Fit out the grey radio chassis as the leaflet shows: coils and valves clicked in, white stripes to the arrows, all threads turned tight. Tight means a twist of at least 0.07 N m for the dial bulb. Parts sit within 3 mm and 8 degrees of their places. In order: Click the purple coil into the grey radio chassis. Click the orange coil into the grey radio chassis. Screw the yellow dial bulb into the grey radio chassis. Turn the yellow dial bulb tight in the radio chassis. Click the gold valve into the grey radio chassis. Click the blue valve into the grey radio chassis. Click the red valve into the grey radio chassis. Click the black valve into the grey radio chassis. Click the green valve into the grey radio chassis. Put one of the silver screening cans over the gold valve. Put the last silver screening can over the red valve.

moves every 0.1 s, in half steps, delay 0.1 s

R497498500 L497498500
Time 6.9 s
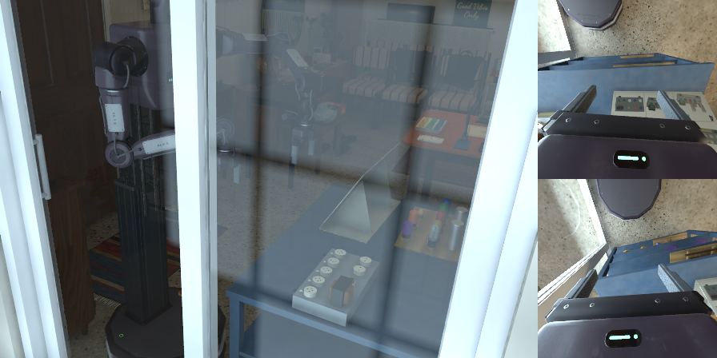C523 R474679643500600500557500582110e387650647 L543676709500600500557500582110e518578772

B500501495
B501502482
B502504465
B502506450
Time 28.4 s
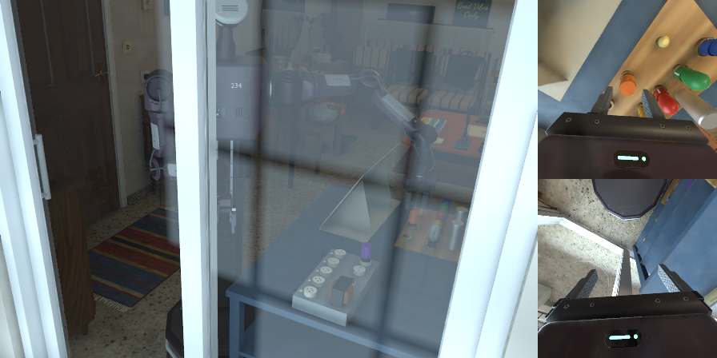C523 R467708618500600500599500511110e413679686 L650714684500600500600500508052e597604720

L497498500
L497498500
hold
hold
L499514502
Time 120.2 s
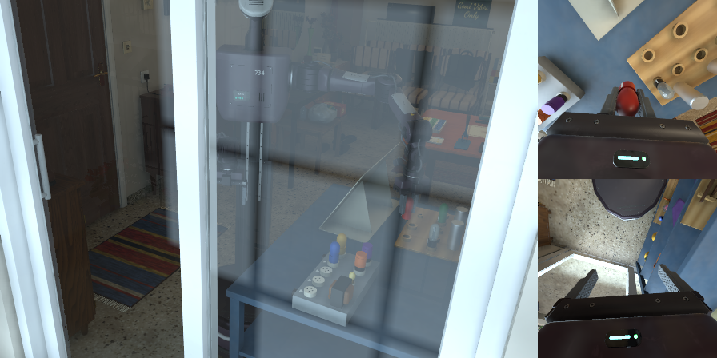C523 R474708673500600500600500491110e435678751 L631697644500600500594500534032e617604713

B513497483
B525493466
B534490453
B538488448
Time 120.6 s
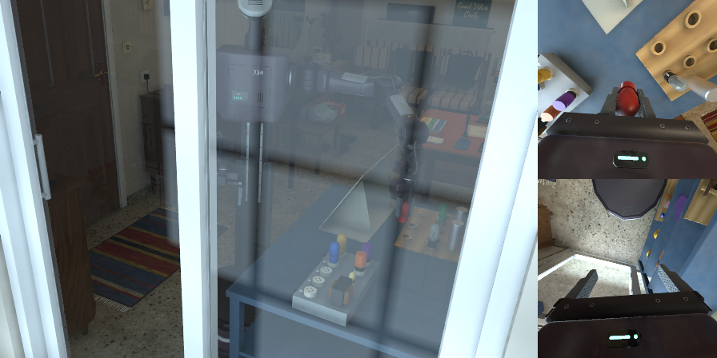C523 R470707672500600500599500487110e432678749 L626697637500600499595501530032e612604702

B536489451
B529491461
B517495477
hold
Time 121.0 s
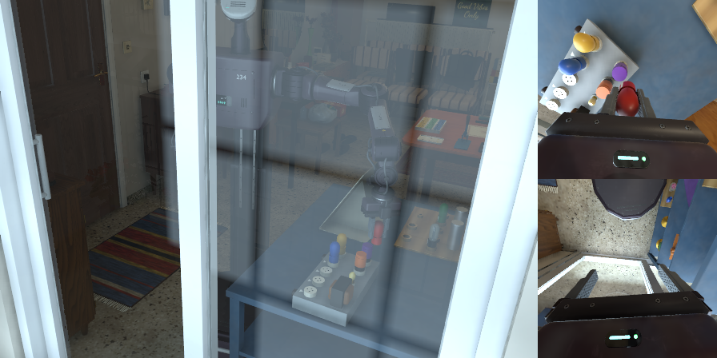C523 R446708658500600501596500471110e424678743 L594697598501600501599499514032e595604670

hold
hold
hold
hold
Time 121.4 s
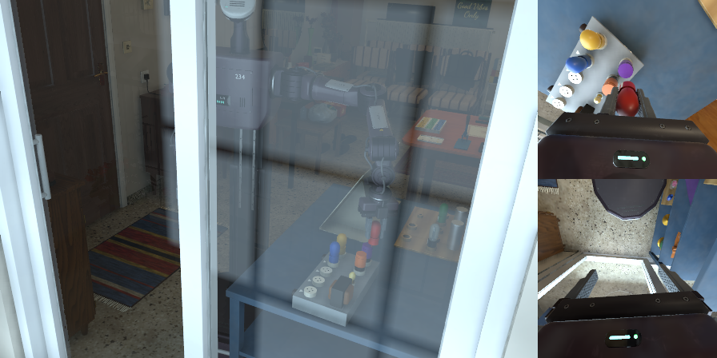C523 R446707660500600500596500470110e423678743 L594697599500600499599501513032e594604669

hold
hold
L502496507500500500500
L502496507
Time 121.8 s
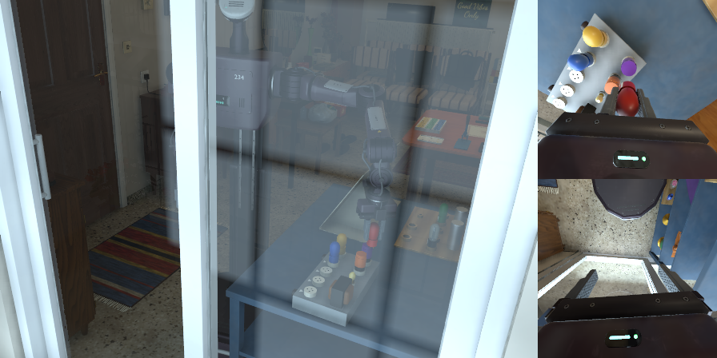C523 R445708658500600500595500470110e423678743 L592697597500600500599500513032e593604668

hold
L488496499500498500500
L469490494500496500500
L447484489500492500500
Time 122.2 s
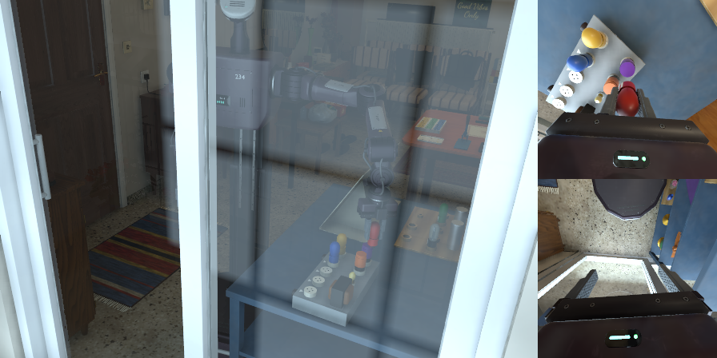C523 R445708659500600500595500470110e423678743 L592697597500600500599500514032e593604668

L428478484500488500500
L412478482500486500500
L405482478500486500500
L411494481500486500500
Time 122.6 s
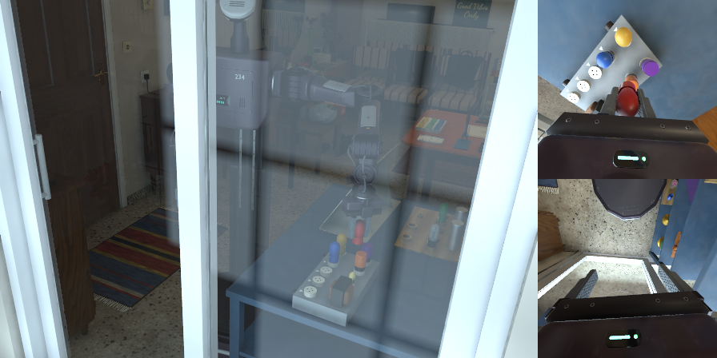C523 R445708658500600500595500470110e423678743 L577693594500600500598500522032e590604664

L427512486500490500500
L446528491500494500500
L462540493
L475548496e476514481
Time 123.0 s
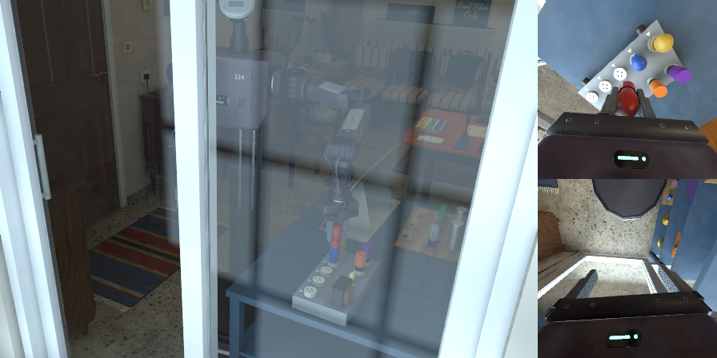C523 R445708658500600500595500470110e423678743 L561696590500600501596499530032e584605657

L484552498e478516483
L490548500e482516488
L496540502
L498526503
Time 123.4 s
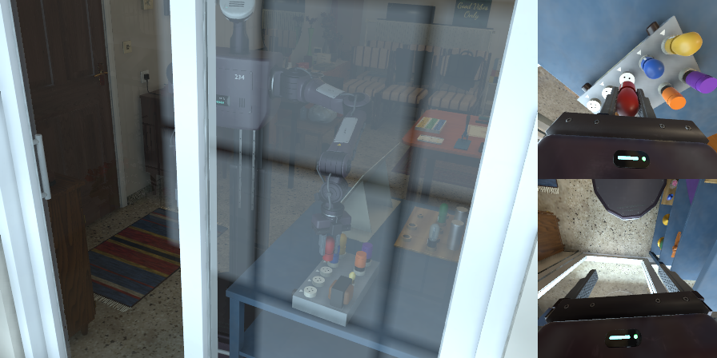C523 R445708658500600500595500470110e423679743 L557707589500600501595500530032e579609653

L499512504
hold
hold
hold
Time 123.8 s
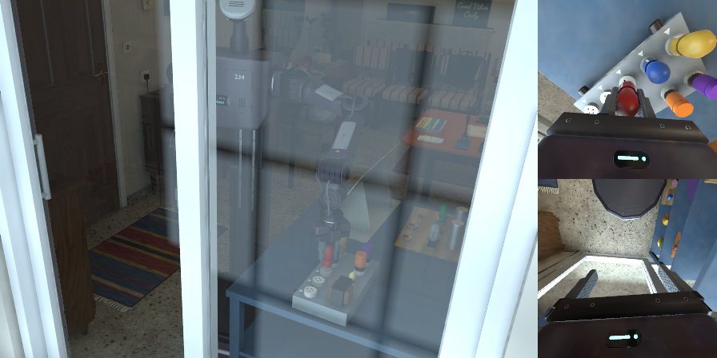C523 R445708658500600500595500470110e423678743 L557711589500600500595500530032e579610653

hold
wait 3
L498506503
L498516503
L499520504
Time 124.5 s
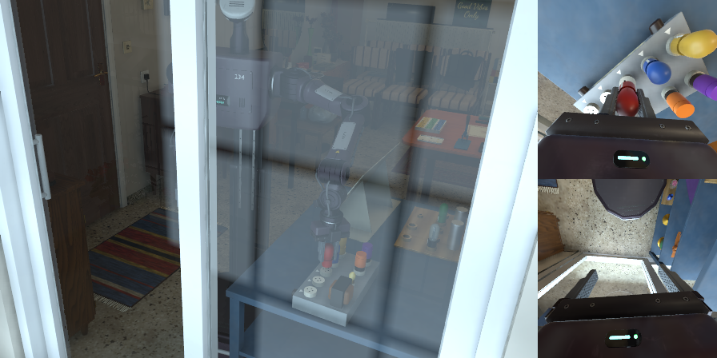C523 R445708658500600500595500470110e423678743 L557712589500600500595500530032e578611652

L500518503
L500520503497502500500
L498522503
L499526502
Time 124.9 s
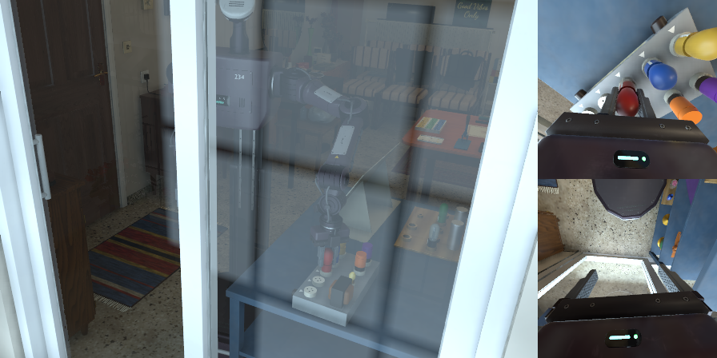C523 R445707659500600500595500470110e423678743 L557716589500600500596500529032e577613652

L499534502
L499534502
hold
L500524503
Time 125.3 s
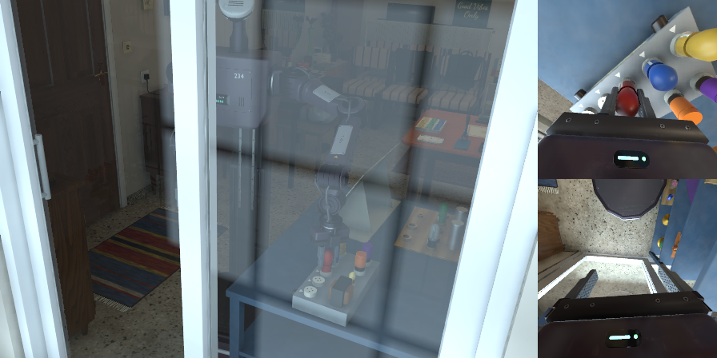C523 R445707659500600500596500470110e424678742 L557717589500600499596500529032e576613651

L500514503
L499512504503500500500
hold
hold
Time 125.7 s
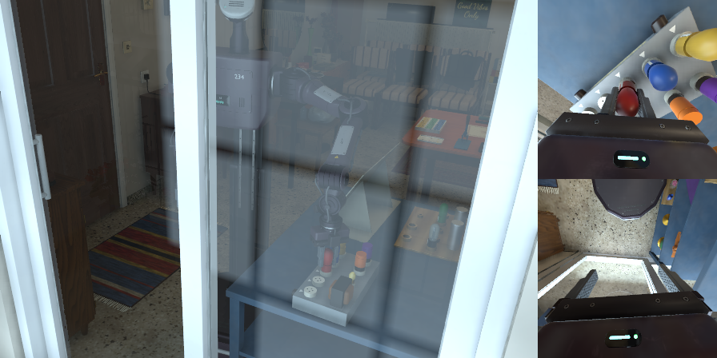C523 R445708658500600500595500470110e424679742 L557717589500600499596500529032e577613652

hold
L498506503
L499500504
L499496504
L498494503
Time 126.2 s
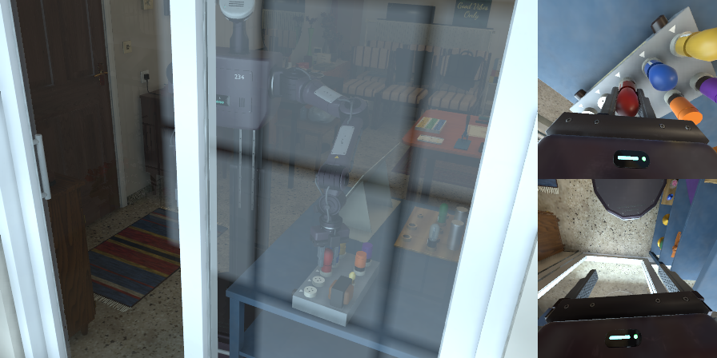C523 R445708658500600500595500470110e424679742 L557717589500600499596500529032e578613652

hold
hold
hold
L498502503
L499508504500500500512
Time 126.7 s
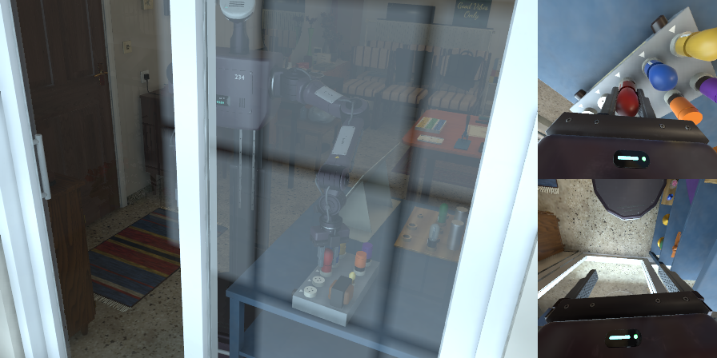C523 R445707658500600500595500470110e423679743 L557717589500600499596500529032e578613652

L499510504
L499510504503500500500
hold
hold
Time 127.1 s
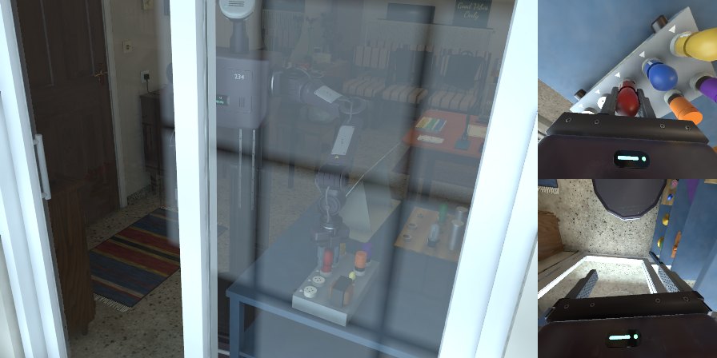C523 R445707659500600500595500470110e423678743 L557717589500600499596500529032e577613652

hold
hold
hold
hold
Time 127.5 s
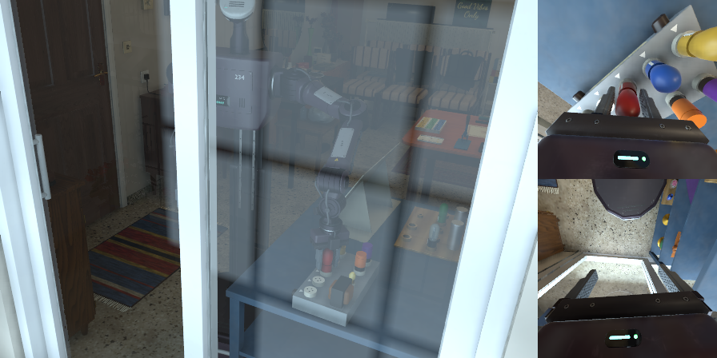C523 R445708658500600500595500470110e423679743 L557718589500600500596500529044e577614652

hold
hold
hold
hold
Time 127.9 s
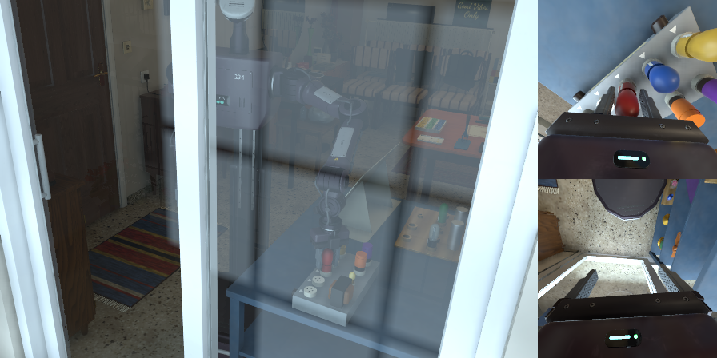C523 R445708658500600500595500470110e423678743 L557718589500600500596500529044e577614652

L498476503
L498452503
L500434503e511470506
L502426504
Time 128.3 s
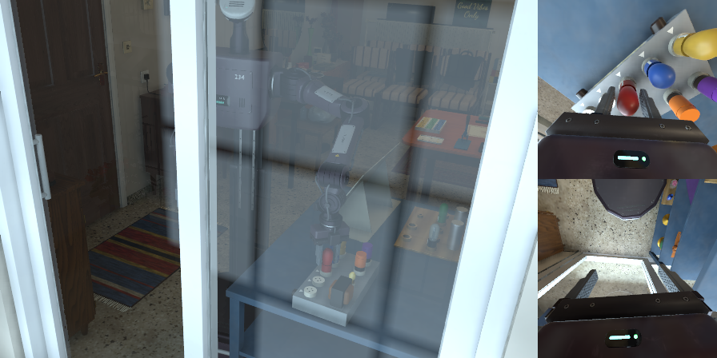C523 R445707658500600500595500470110e423678743 L557713589500600500596500529044e579612653

L503422505
L510424510
L528434520
L545446530500496500500e534478532
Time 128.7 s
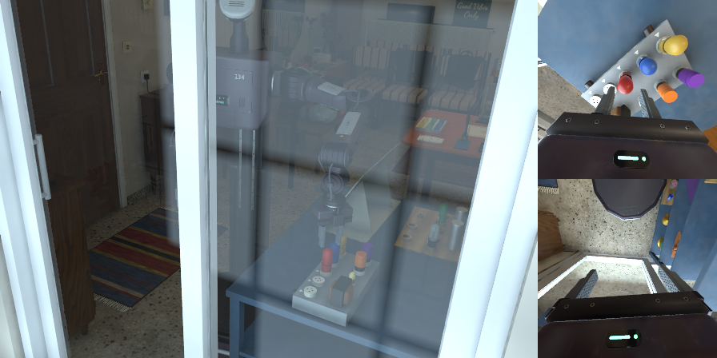C523 R445708658500600500595500470110e423678743 L559697590500600500596500529044e583605656

L566468542500492500500e541482545
L582486552500488500500e543492555
L588496557500486500500
L588498557500484500507
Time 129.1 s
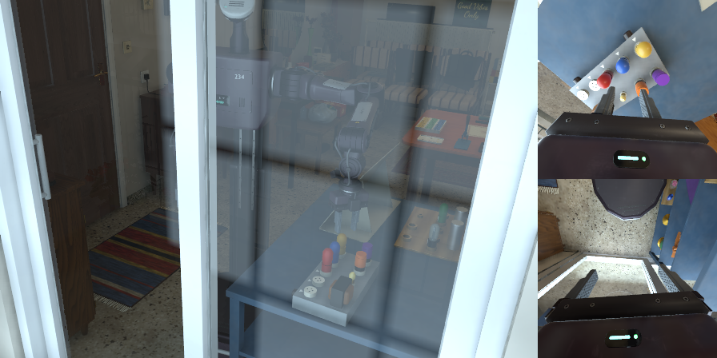C523 R445708658500600500595500470110e423678743 L570690596500600500594500533044e592602667

L591498556500484500500
L589498555501486498500
L588498557501486498500
L588498557500484500500
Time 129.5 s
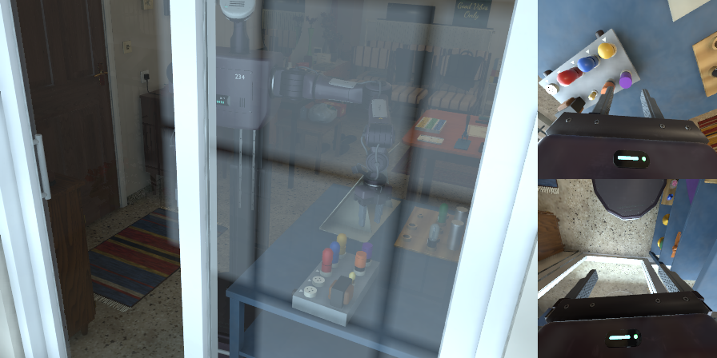C523 R445707658500600500595500470110e423678743 L593690610500600500589500545051e600604681

L591498556500484500500
L591498556500486500500
L588498557500486500500
L588498557500484500500
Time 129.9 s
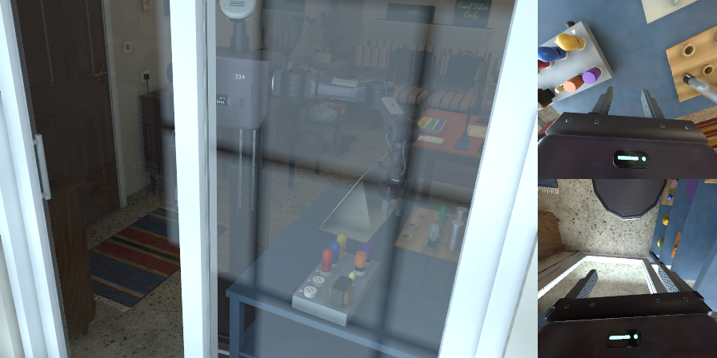C523 R445707658500600500595500470110e423678743 L614690621500600500583500555051e604605692

Re502500494 L589498555498484499500e504490524
Re502500494 L589498555500486497500e502480514
L589498558501486498500e501478506
L588498557500484500500e498484496
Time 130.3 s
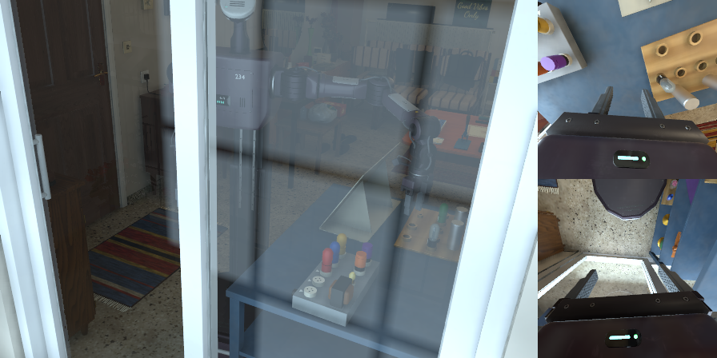C523 R445708658500600500596500470110e424678743 L631690632500600500577501563051e606603699

L584500551500486500500
L575504547498488499500
L557518537
L537534527501498498500
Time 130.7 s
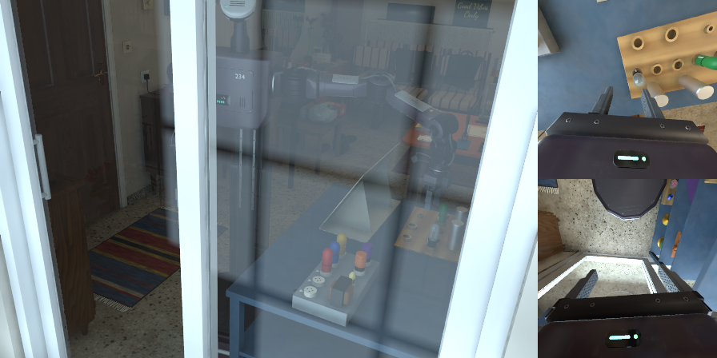C523 R445708658500600500595500470110e424678743 L653690644499600500569501572051e605601698

L517546514
L505552507
L499548504
L499536504
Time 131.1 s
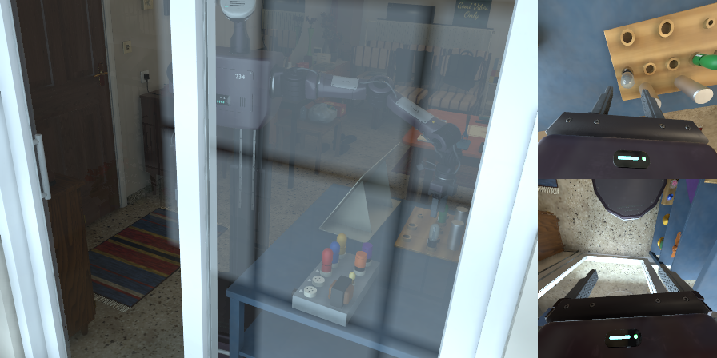C523 R445708658500600500595500470110e424678743 L658701647500600500569500573051e604603692

L498518503
L498504503
hold
L498498503
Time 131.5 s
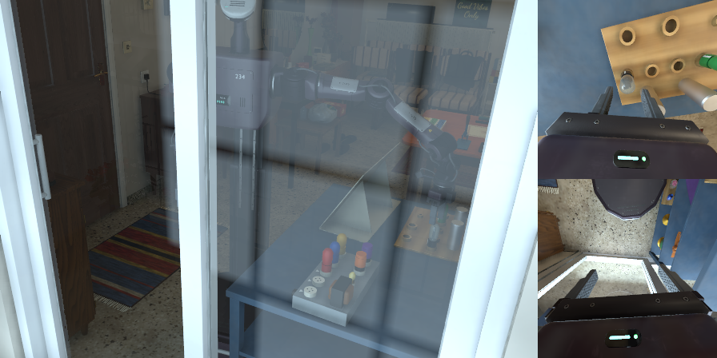C523 R445708658500600500595500470110e424678743 L658706647500600500568500573051e604604690

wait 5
L496496502
hold
hold
hold
